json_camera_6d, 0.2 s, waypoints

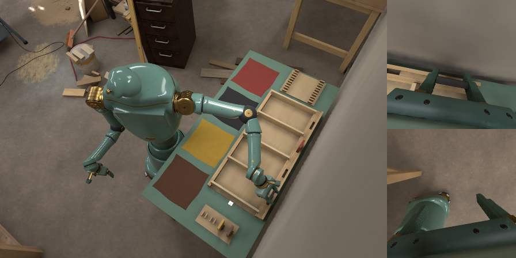R -587 302 1797, 10 45 89, -99 -7 14, 110. L 416 352 1424, 58 65 49, -57 75 -33, 55. Base. Camera 2396, -9 -45 -89
{"right": {"position": [-0.587, 0.302, 1.797], "rotation": [-0.122, 0.890, -0.440, -0.988, -0.067, 0.140], "gripper": 0.110}, "left": {"position": [0.416, 0.352, 1.424], "rotation": [0.582, 0.090, -0.808, -0.571, 0.752, -0.328], "gripper": 0.055}, "base": [0.000, 0.000, 0.000]}

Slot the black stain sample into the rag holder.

{"right": {"position": [-0.587, 0.302, 1.797], "rotation": [-0.122, 0.890, -0.440, -0.988, -0.066, 0.139], "gripper": 0.110}, "left": {"position": [0.419, 0.354, 1.428], "rotation": [0.581, 0.089, -0.809, -0.571, 0.753, -0.328], "gripper": 0.045}, "base": [0.000, 0.000, 0.000]}
